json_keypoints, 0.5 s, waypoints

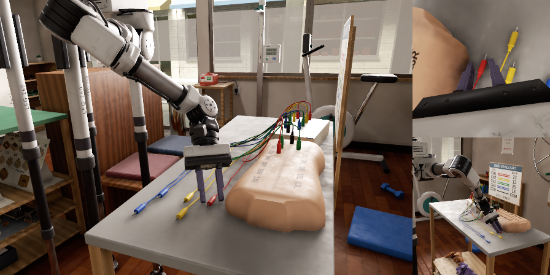R 617 -288 796, 32 -54 -78, -87 -50 -1, 31. Base. Camera 847 -860 1130, -37 88 -30, 92 38 -3
{"arm": {"points": [578.5, -222.9, 889.4, 639.0, -275.3, 796.4, 595.1, -300.7, 796.0]}, "base": [0.0, 0.0, 0.000]}

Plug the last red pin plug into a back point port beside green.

{"arm": {"points": [578.5, -222.5, 888.8, 627.0, -282.0, 795.9, 607.4, -293.3, 795.6]}, "base": [-0.2, -0.1, 0.000]}
